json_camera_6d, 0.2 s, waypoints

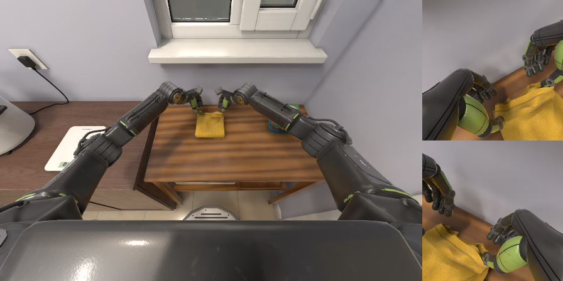R 51 -166 751, -31 51 80, -7 -85 52, 22, tips 15 29 124, 21 66 125, 4 66 125, -12 64 122, -27 66 109. L -60 -163 732, 33 52 79, -12 85 -52, 37, tips 15 -21 124, 21 -73 125, 4 -73 125, -12 -73 121, -28 -76 110. Base. Head 0 57. Camera 595, 0 -54 -84
{"right": {"position": [0.051, -0.166, 0.751], "rotation": [-0.947, -0.102, -0.303, -0.073, -0.853, 0.517], "gripper": 0.022, "thumb": [0.015, 0.029, 0.124], "index": [0.021, 0.066, 0.125], "middle": [0.004, 0.066, 0.125], "ring": [-0.012, 0.064, 0.122], "little": [-0.027, 0.066, 0.109]}, "left": {"position": [-0.060, -0.163, 0.732], "rotation": [0.938, -0.073, -0.340, -0.121, 0.849, -0.515], "gripper": 0.037, "thumb": [0.015, -0.021, 0.124], "index": [0.021, -0.073, 0.125], "middle": [0.004, -0.073, 0.125], "ring": [-0.012, -0.073, 0.121], "little": [-0.028, -0.076, 0.110]}, "base": [0.000, 0.000, 0.000], "head": [0.001, 1.002]}

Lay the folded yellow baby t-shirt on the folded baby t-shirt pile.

{"right": {"position": [0.051, -0.171, 0.754], "rotation": [-0.948, -0.104, -0.301, -0.065, -0.862, 0.503], "gripper": 0.015, "thumb": [0.015, 0.032, 0.124], "index": [0.021, 0.061, 0.125], "middle": [0.004, 0.061, 0.125], "ring": [-0.012, 0.061, 0.122], "little": [-0.027, 0.063, 0.109]}, "left": {"position": [-0.062, -0.165, 0.724], "rotation": [0.938, -0.073, -0.339, -0.120, 0.849, -0.514], "gripper": 0.037, "thumb": [0.015, -0.021, 0.124], "index": [0.021, -0.073, 0.125], "middle": [0.004, -0.073, 0.125], "ring": [-0.012, -0.074, 0.121], "little": [-0.027, -0.076, 0.110]}, "base": [0.000, 0.000, 0.000], "head": [0.001, 1.001]}
